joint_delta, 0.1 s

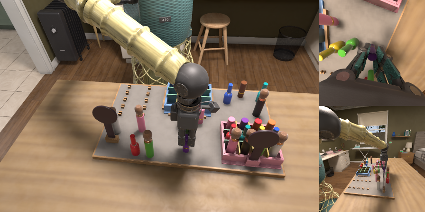R joints 115 16 53 75 -57 -70 -29, 888 -38 91, 1 0 -100, 96 -27 1, 20. Torso joints 540. Camera 1295 -151 679, -69 6 -72, 13 99 -5

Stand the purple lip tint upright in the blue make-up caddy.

R503500500500502498500496
